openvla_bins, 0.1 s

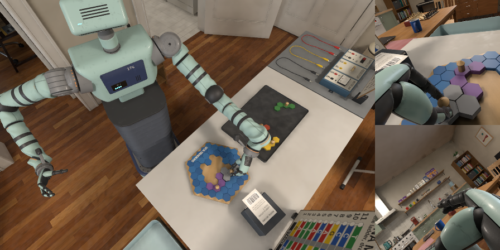R -519 227 802, 98 2 -21, -16 71 -69, 81, tips 13 -10 103, 18 89 104, 3 90 105. L 202 207 896, -44 47 77, 2 -85 53, 4, tips 13 -27 104, 13 -49 106, 6 -37 55. Base. Camera 930, -4 -52 -85

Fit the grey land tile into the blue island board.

128 128 128 128 128 128 255 128 128 128 128 128 128 128 128 128 128 129 130 128 128 128 0 128 128 128 128 128 128 128 128 128 128 128 128
